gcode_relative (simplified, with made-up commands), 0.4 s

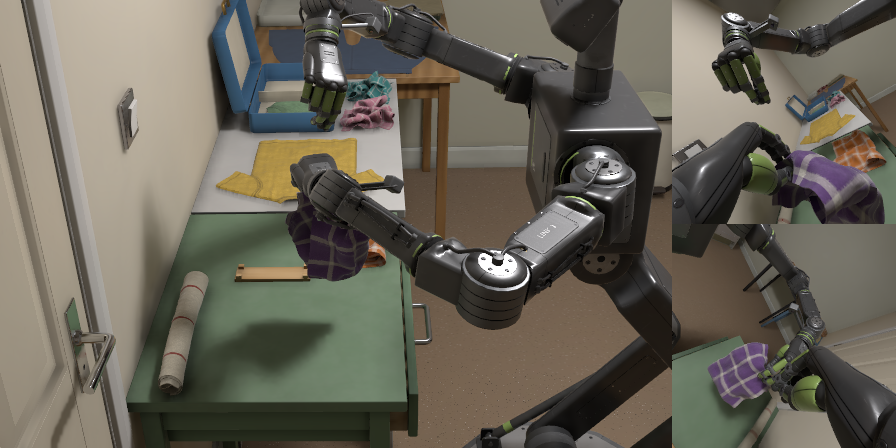R 495 7 1183, 29 11 -95, -35 94 0, 0, tips 15 54 121, 25 50 125, 5 41 120, -10 40 64, -21 39 58. L 497 81 1074, 15 -54 -83, -22 80 -56, 3, tips 14 -41 123, 24 -59 125, 6 -58 126, -10 -43 56, -22 -42 51. Base. Camera 398 1498 1828, 4 -87 -50, -100 -3 -3

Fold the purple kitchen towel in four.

T1 G91 G1 X-0.6 Y0.2 Z2.5 A0.1 B-0.2 C0.2 S0.5
T1 M100 (thumb) -1.0 1.5 -0.8
T1 M100 (index) 1.0 0.0 0.3
T1 M100 (middle) -1.0 -1.1 0.6
T1 M100 (ring) 0.2 0.8 -2.2
T1 M100 (little) 0.2 0.9 -2.3
T2 G91 G1 X-1.1 Y-1.7 Z0.7 A-0.3 B0.0 C0.0 S0.0
